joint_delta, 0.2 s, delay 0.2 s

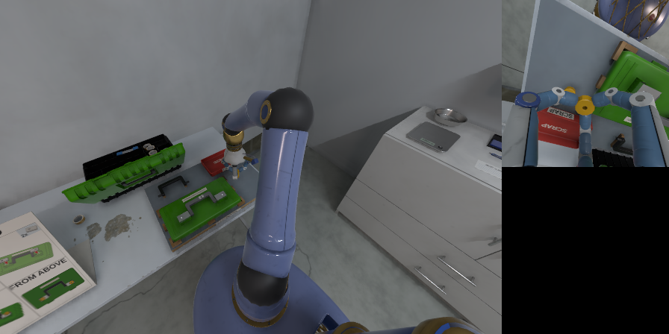R joints 61 31 37 106 -22 50 -91, 436 -234 101, 1 2 -100, 22 98 2, 23, tips 0 -20 132, 16 9 132, -16 9 132. Torso joints 450. Base. Camera -2 96 724, 49 -47 -73, -69 -72 0

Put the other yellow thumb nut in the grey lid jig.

R415537351397579519908485t500504498i494497496m506497497
